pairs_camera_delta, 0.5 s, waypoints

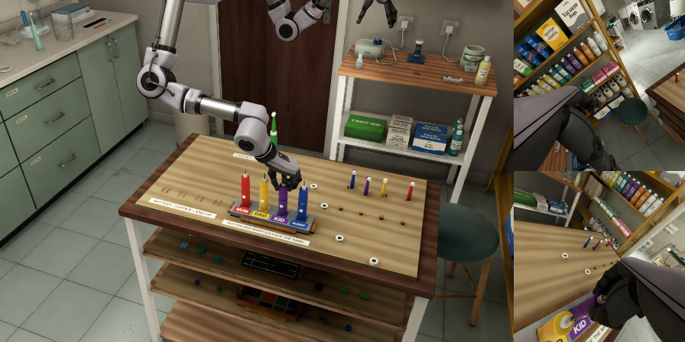R 79 45 1329, -1 82 58, 98 -11 17, 19, tips 15 29 124, 22 63 125, 5 63 125, -11 40 60, -27 38 55. L 431 -542 1616, 0 82 58, -94 -20 28, 96, tips 15 12 123, 26 -105 124, 5 -106 125, -16 -106 122, -40 -102 103. Base. Camera 953, 0 -82 -58

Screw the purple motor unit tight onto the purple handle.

R: position x=+1 y=-1 z=+0 rotation rx=-0.2 ry=+52.5 rz=+36.6 grip=-14 thumb thumb_x=+1 thumb_y=+13 thumb_z=-4 index index_x=+0 index_y=-6 index_z=-2 middle middle_x=+0 middle_y=-6 middle_z=-3 ring ring_x=+0 ring_y=+1 ring_z=-4 little little_x=+0 little_y=+1 little_z=-3 | L: position x=+0 y=+0 z=+0 rotation rx=+0.0 ry=+0.0 rz=+0.0 | base forward=-1 left=+0 turn_left=+0.0
